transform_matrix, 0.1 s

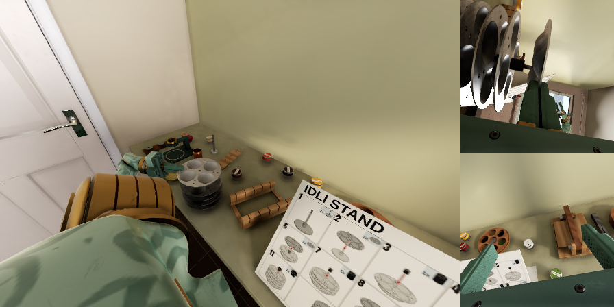R 440 -296 455, 85 18 -50, 22 -98 1, 110. L 209 563 154, 76 -65 0, 0 0 100, 1. Base. Head 59 34. Camera 134 76 536, 43 70 -56, 85 -52 0
right matrix: 0.486 0.216 0.847 0.440 0.113 -0.976 0.185 -0.296 0.867 0.006 -0.498 0.455; gripper: 0.110
left matrix: 0.649 0.002 0.761 0.209 0.761 0.000 -0.649 0.563 -0.001 1.000 -0.002 0.154; gripper: 0.001
base: 0.000 0.000 0.000
head: 1.022 0.599

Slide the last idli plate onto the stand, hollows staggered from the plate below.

left matrix: 0.649 0.001 0.761 0.210 0.761 0.002 -0.649 0.562 -0.002 1.000 0.001 0.149; gripper: 0.000
head: 1.021 0.598
